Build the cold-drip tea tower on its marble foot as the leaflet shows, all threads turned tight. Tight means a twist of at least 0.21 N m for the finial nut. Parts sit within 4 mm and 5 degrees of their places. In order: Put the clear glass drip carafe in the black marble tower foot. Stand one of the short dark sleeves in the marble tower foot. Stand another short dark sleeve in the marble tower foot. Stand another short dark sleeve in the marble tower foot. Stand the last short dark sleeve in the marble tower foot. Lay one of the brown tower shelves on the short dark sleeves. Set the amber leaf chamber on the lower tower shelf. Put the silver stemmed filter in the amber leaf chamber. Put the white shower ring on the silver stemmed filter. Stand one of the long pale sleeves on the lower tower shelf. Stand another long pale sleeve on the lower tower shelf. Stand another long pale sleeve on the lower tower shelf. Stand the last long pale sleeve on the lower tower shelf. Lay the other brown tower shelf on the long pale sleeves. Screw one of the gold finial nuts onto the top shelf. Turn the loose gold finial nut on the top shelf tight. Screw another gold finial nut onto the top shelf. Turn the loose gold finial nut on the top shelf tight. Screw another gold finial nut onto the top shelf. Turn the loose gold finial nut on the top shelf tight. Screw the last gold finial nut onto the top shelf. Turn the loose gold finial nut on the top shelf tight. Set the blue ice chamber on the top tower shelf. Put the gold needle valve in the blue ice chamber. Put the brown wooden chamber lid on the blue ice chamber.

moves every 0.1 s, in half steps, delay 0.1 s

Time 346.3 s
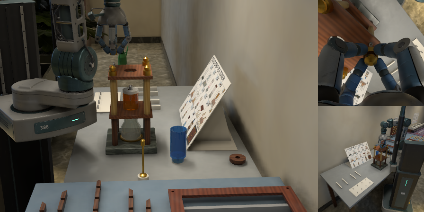C521 R460594648500600500486500599021t500479656i520500656m500519656r480500656e433525581

R500498500500398500500
R500500500499436498500
R500500500499476498500
hold
hold
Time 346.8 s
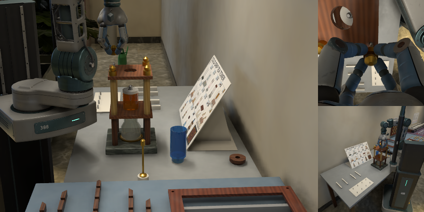C521 R460594647500600500426500567021t500479656i520500656m500519656r480500656e433525581

R500498500500456500500
R500500500500412500500
R499500498500394500500
R499500498500392500500
R500498500500390500500
